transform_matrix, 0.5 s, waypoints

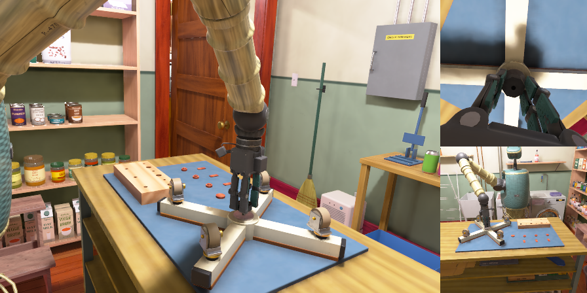R 698 -307 104, 0 0 -100, 94 34 0, 38. Base. Camera 205 -921 449, 54 81 -25, 84 -54 5
matrix: -0.343 0.939 0.001 0.698 0.939 0.343 -0.002 -0.307 -0.002 0.000 -1.000 0.104; gripper: 0.038
base: 0.000 0.000 0.000

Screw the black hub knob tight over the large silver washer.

matrix: -0.342 0.940 0.002 0.698 0.940 0.342 -0.002 -0.307 -0.002 0.001 -1.000 0.096; gripper: 0.000
